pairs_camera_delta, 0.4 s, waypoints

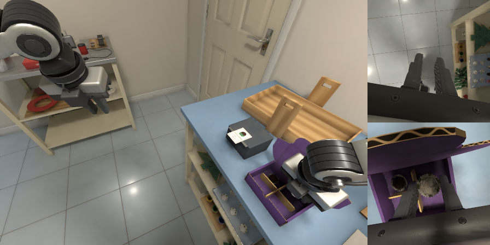R 311 186 431, 28 58 76, 42 64 -64, 34. L -219 -36 414, -3 45 89, 100 -6 6, 20. Base. Camera 513, 0 -70 -71

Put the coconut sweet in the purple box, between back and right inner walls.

R: position x=+7 y=+23 z=+28 rotation rx=-0.1 ry=-0.3 rz=-0.3 grip=-2 | L: position x=+0 y=+0 z=+0 | base forward=+0 left=+0 turn_left=+0.0
